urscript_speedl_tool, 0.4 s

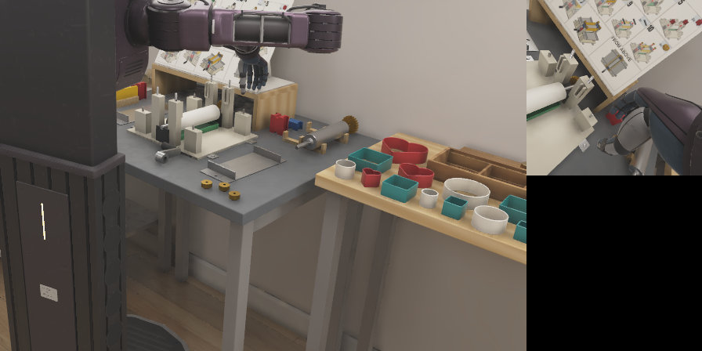R -8 440 1566, 0 100 0, 34 0 94, 43, tips 13 12 104, 18 67 105, 3 67 105, -11 68 102, -23 70 92. Base. Camera 1415, 3 40 91, 100 -8 0

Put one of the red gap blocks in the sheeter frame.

speedl(in_tool([-0.081, 0.111, 0.023, -0.01, 0.01, 0.66]), a=5)
rq_move(119)
set_thumb([0.000, 0.000, 0.000])
set_index([0.000, 0.000, 0.000])
set_middle([0.000, 0.000, 0.000])
set_ring([0.000, 0.000, 0.000])
set_little([0.000, 0.000, 0.000])
set_base([0.000, 0.000, 0.000])
